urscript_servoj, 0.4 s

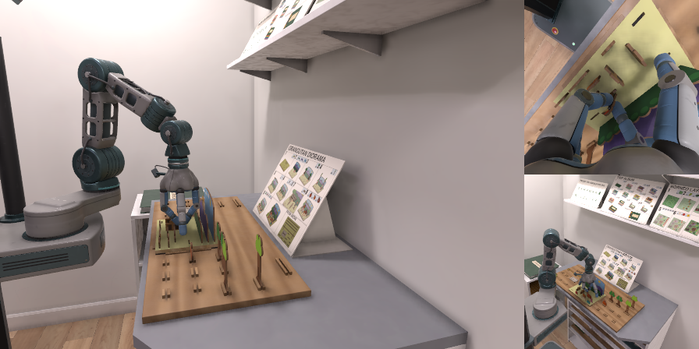R joints -43 85 1 130 1 49 -33, 391 -77 74, 0 -1 -100, 99 -17 1, 1, tips 0 -10 157, 97 0 156, 0 10 157, -97 0 156. Torso joints 570. Base. Camera 200 -1030 410, 42 88 -20, 90 -43 1
servoj([-0.7528, 1.4811, 0.0114, 2.2655, 0.0121, 0.8514, -0.5693])
rq_move(254)
set_thumb([0.000, -0.010, 0.157])
set_index([0.097, 0.000, 0.156])
set_middle([0.000, 0.010, 0.157])
set_ring([-0.097, 0.000, 0.156])
set_torso([0.570])
set_base([0.000, 0.000, 0.0000])

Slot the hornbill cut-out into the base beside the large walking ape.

rq_move(216)
set_thumb([0.000, -0.022, 0.157])
set_index([0.115, 0.000, 0.146])
set_middle([0.000, 0.022, 0.157])
set_ring([-0.115, 0.000, 0.146])
set_base([0.000, 0.000, -0.0005])
